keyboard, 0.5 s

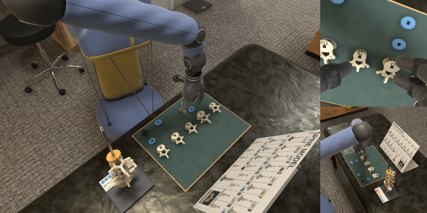R 115 761 578, 4 100 -1, 55 -1 84, 64, tips 0 -44 170, 15 43 172, -15 42 172. Base. Camera 1551, -2 79 61, 100 3 0

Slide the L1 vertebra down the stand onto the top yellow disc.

> d34 f19 w23 i1 q3 j2
